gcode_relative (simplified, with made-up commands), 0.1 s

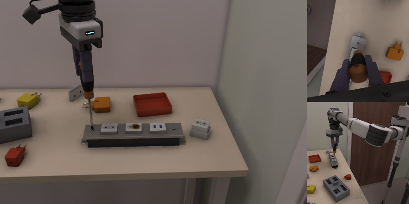R 701 28 197, -1 2 -100, 64 77 1, 28. Base. Camera 208 -280 474, 81 24 -53, 30 -95 2

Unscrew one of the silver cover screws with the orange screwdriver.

G91 G1 X0.0 Y-1.0 Z-0.2 A0.0 B-0.1 C11.5 S18.6
